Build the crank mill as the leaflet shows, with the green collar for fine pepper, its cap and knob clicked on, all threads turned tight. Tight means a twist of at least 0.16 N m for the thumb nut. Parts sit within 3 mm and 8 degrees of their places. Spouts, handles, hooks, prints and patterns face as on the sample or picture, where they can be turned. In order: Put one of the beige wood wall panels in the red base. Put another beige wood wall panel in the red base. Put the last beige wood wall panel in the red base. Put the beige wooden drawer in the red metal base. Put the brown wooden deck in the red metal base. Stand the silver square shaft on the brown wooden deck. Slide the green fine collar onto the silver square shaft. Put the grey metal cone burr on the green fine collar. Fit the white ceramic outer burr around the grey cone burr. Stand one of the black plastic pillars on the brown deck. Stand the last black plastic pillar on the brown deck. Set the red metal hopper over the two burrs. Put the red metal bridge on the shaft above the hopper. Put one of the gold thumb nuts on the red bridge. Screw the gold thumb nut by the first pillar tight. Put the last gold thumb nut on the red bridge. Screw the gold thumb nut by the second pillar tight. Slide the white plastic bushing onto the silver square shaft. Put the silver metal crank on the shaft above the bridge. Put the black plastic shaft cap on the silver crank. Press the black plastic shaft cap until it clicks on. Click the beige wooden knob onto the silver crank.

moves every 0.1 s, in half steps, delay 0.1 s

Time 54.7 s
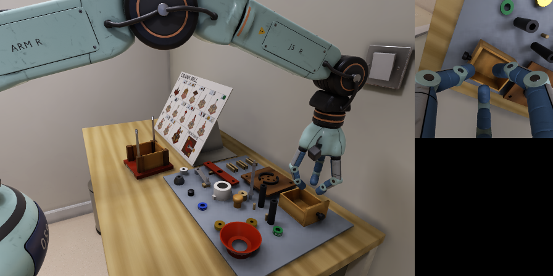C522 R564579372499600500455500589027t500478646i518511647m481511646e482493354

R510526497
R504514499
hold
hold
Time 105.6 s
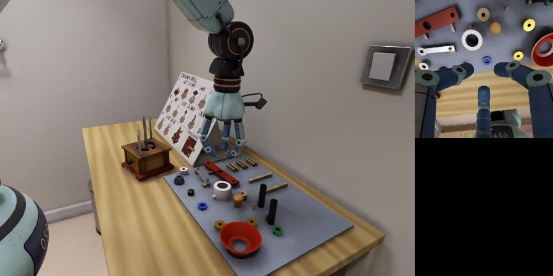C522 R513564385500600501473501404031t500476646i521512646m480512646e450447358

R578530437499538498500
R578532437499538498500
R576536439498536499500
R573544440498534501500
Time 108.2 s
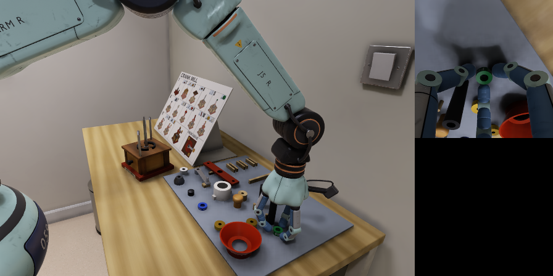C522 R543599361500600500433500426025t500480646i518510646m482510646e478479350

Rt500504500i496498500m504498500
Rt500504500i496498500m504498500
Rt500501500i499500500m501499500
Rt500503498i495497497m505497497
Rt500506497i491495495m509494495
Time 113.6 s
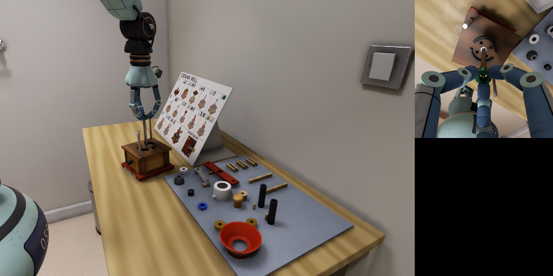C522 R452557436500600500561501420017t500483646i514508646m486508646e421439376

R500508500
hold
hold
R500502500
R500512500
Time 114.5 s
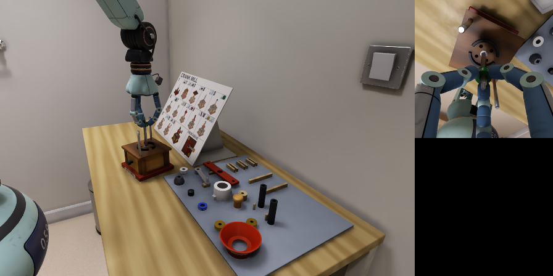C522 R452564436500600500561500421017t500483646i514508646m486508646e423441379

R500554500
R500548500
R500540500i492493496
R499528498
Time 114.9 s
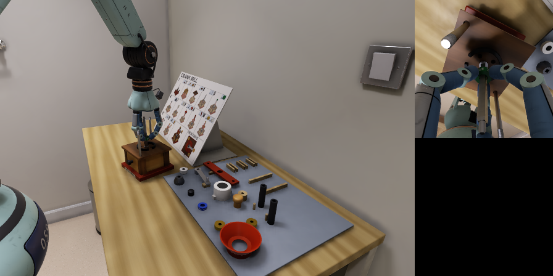C522 R452576436499600500561500421017t500483646i514508646m486508646e426447385

R499518498
hold
hold
hold
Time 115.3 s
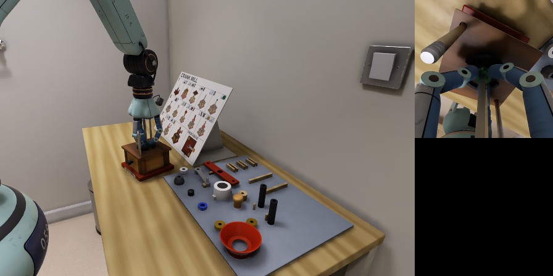C522 R452580436499600500561501421017t500483646i515507646m486508646e428449387

R500500500t500504499i495497498m504497498
Rt500501500i499500500m501500500
Rt500498500i502501500m498501500
Rt500496500i504502500m496502500
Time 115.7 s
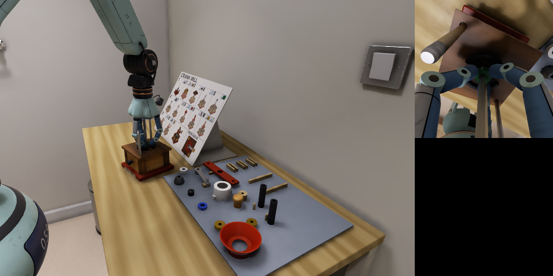C522 R452580436500600500561501421018t500482647i515508647m486508647e428449387

Rt500494500i505503500m494503500
Rt500495500i504503500
Rt500498500
hold
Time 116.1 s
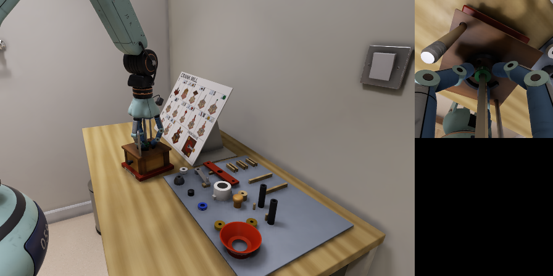C522 R452580436500600500561501421030t500477646i520510646m480511646e428449387

Ri501502500
hold
Ri502502500
Ri502502501
hold
R500492500t500495500i506504501m496503500
R500476500i507504501
R500452500i504502500
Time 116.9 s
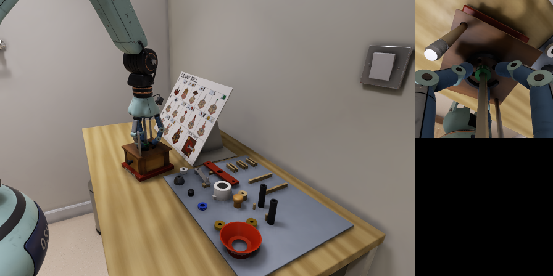C522 R451579436500600500561501421036t500474647i523514647m478513647e427448387

R500428500i500500499m498501500
R500410500
R500398500i499499500
R510406491
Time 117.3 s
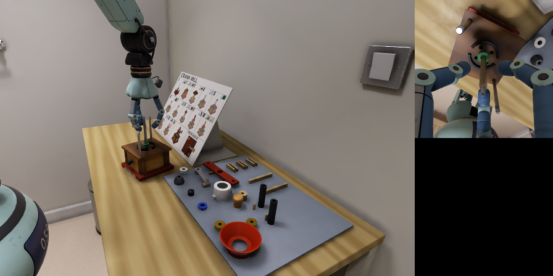C522 R452562435500600501561501420041t500472646i525515646m476514647e423441379

R528426475
R549466461
R561522452
R565560449
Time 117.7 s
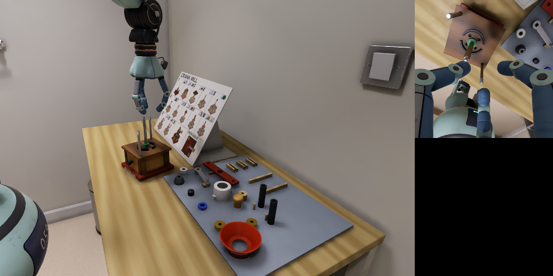C522 R459550429500600501561501420041t500472646i525514647m476514647e421436370

R561576450
R557580453
R554584456
R547586462
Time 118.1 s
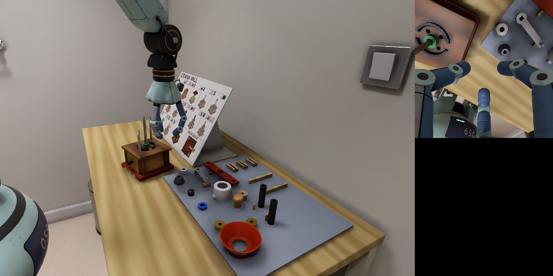C522 R472567419499600500561501420041t500472646i525514647m476514647e431441372

R539590468
R528582475
R519570484
R510554491
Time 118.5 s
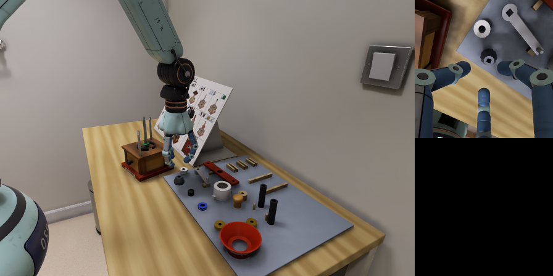C522 R480585412499600500561501421041t500472646i525514647m476514647e442450377

R503538497499500498500
R500520500
R498508501
hold
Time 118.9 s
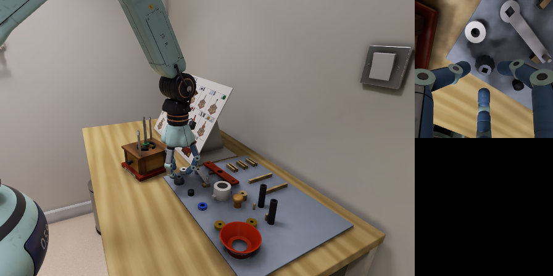C522 R480592411500600500561500421041t500472646i525514647m476514647e447455380

R500500500
hold
R502504499
R502514499500498500500
R502522501500496500500
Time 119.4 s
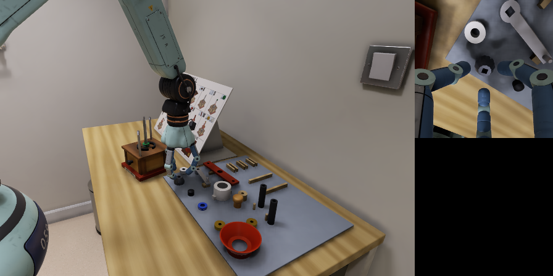C522 R481593411500600500561500421041t500472646i525514647m476514647e447456380

R502528501500496500500
R502528499
R502522499
R500512500
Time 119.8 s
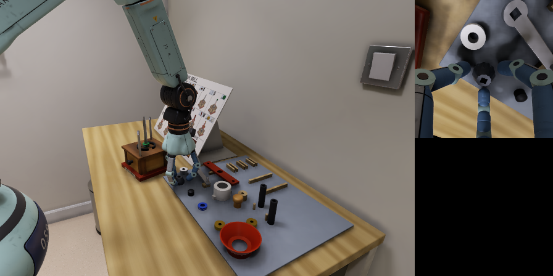C522 R481599411500600500563500422041t500472646i525514647m476514647e450460382

hold
hold
R500502500500498500500t500505500i496498500m504497500
hold
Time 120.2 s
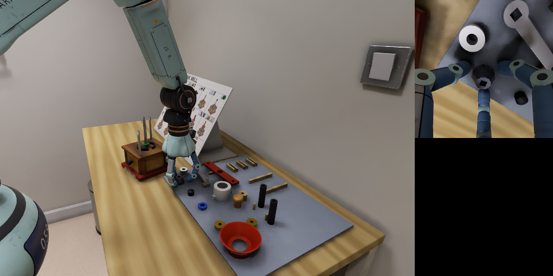C522 R481599411500600500563500422040t500472646i524514646m476514647e450460382

Rt500505500m504498500
Rt500505500i496497500m504498500
Rt500500501i496497500m504498500
Rt500499500i496498500m500499500
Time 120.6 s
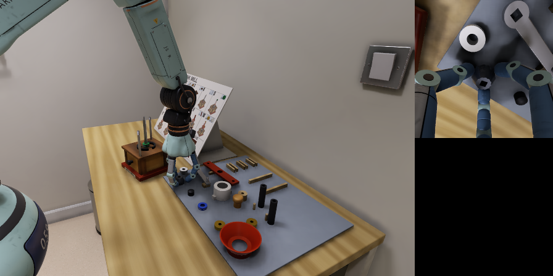C522 R481599411500600500563500422031t500478647i520512646m479512647e450460382

Ri498499500
Rt500506498i496498498m505497498
Rt500510497i491495496m511494496
Rt500512496i488493494m514492494
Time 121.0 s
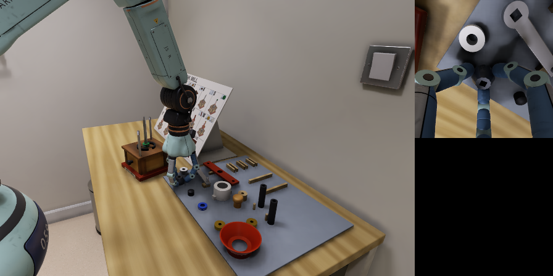C522 R481599411500600500563500422028t500478646i518510646m480512647e450461382

hold
hold
R500488500
R498470501
R496446501500494500500
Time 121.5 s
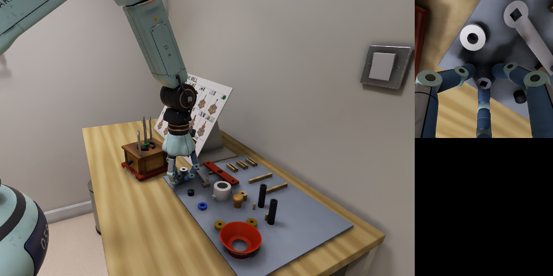C522 R481598411500600500563500422026t500479646i518510646m481511646e450460382

R495428504500488500500
R488414510500478500500
R480408516500472500500
R471408523500468500500
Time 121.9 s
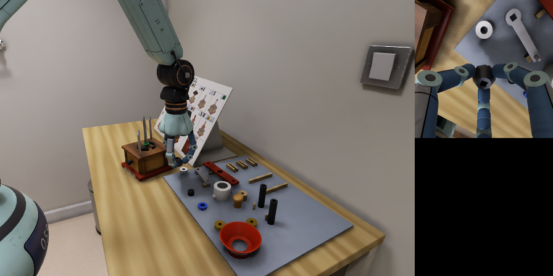C522 R479582413501600500572500431026t500479646i518510646m481511646e443451377

R463414531501466502500
R456420537501468502500
R451422541500468500500
R446430544500468500500
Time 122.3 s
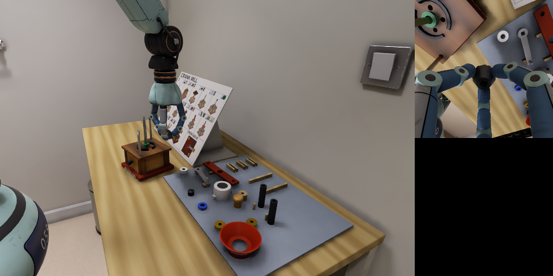C522 R471563420501600501587500450026t500479646i518510646m481511646e431441372

R443436547499468502500
R443444547499470502500
R444454547500470500500
R453478540500476500500
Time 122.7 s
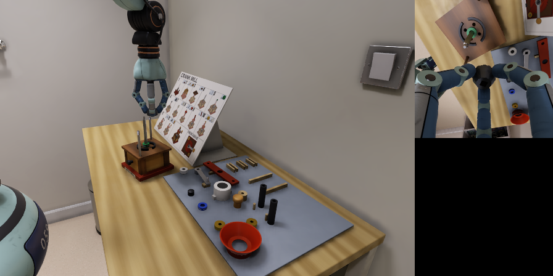C522 R458550430501600500596499472026t500479646i518510646m481511646e422436370

R463500531501484502500
R478514519501492502500
R492518508
Ri488494494m513493494
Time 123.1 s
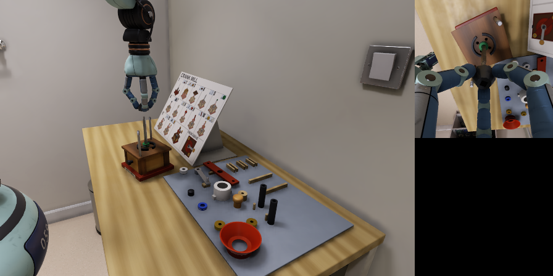C522 R452550436500600500598500483026t500479646i518510646m481511646e419436372

hold
R499500498
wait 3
R500502500
R500506500
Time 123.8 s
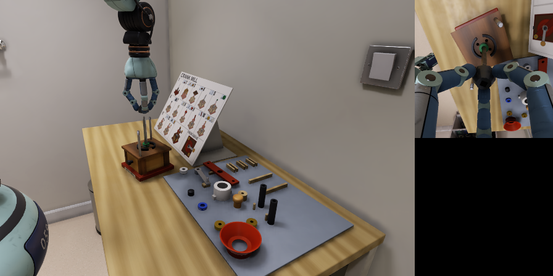C522 R451551436500600500598500482026t500479646i517511646m481512646e419437373

R500510500
R500512500
R500512500
R500510500499500502500
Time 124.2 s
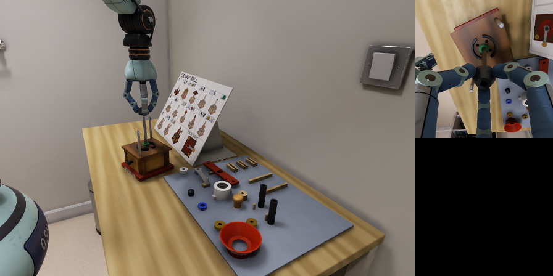C522 R451553436500600500598500482026t500479646i517511646m481512646e420437374

R500510500
R500510500500500500500
R500510500
R500510500m514494494
